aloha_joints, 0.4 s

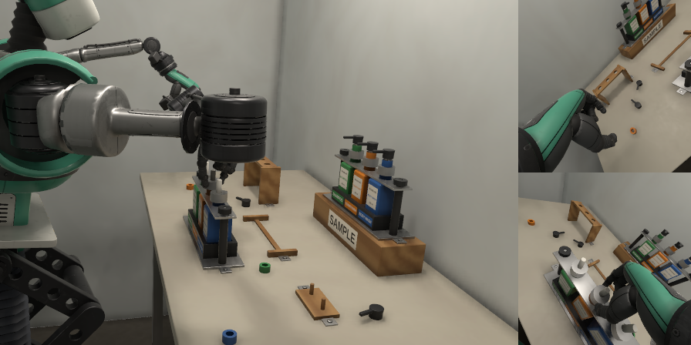R joints 101 44 -94 129 55 -70 81, 433 -13 951, -1 13 -99, 97 24 2, 19, tips 14 23 124, 15 69 125, 7 45 63, -10 43 56, -22 42 51. L joints 123 83 -104 101 100 -64 -7, 515 378 1035, 0 0 -100, -91 42 0, 29, tips 16 -17 125, 15 -77 126, 6 -44 74, -10 -40 66, -21 -39 60. Torso joints 230. Base. Camera -45 -1045 1293, 48 83 -27, 87 -49 6
[2.150, 1.448, -1.811, 1.761, 1.740, -1.114, -0.128, 0.30, 0.016, -0.017, 0.125, 0.015, -0.077, 0.126, 0.006, -0.044, 0.074, -0.010, -0.040, 0.066, -0.021, -0.039, 0.060, 1.764, 0.763, -1.644, 2.253, 0.951, -1.230, 1.413, 0.20, 0.014, 0.023, 0.124, 0.015, 0.069, 0.125, 0.007, 0.045, 0.063, -0.010, 0.043, 0.056, -0.022, 0.042, 0.051, 0.230, 0.000, 0.000, 0.000]

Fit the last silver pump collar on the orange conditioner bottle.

[2.147, 1.447, -1.814, 1.760, 1.740, -1.110, -0.129, 0.30, 0.015, -0.016, 0.124, 0.015, -0.077, 0.126, 0.006, -0.044, 0.074, -0.010, -0.040, 0.065, -0.021, -0.039, 0.059, 1.793, 0.418, -1.667, 2.111, 1.019, -1.823, 2.276, 0.05, 0.016, 0.036, 0.121, 0.017, 0.056, 0.122, 0.007, 0.045, 0.063, -0.010, 0.043, 0.056, -0.021, 0.041, 0.051, 0.232, 0.000, 0.000, 0.000]
